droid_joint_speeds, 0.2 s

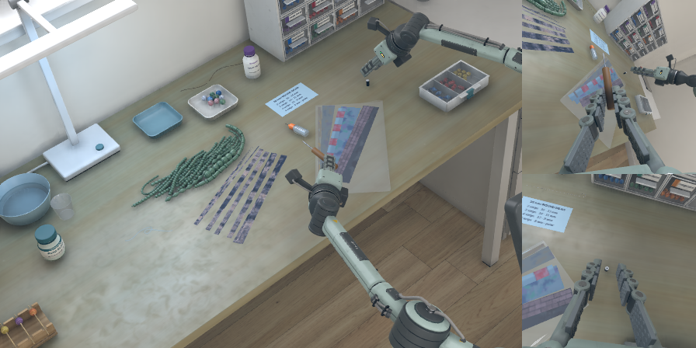R joints -4 111 -7 61 103 -54 19, 504 -829 72, 44 -43 -79, -70 -72 0, 28. L joints 107 -18 -111 47 2 29 0, 592 -427 107, 6 -94 -33, -36 -33 87, 13. Torso joints 125. Camera 418 860 1390, 18 -69 -70, -98 -13 -13

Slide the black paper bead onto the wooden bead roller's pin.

[-0.06, -0.03, 0.02, -0.01, -0.01, 0.04, 0.00, 0.76, 0.00, 0.00, 0.00, -0.01, 0.00, 0.00, 0.00, 1.00, 0.000]
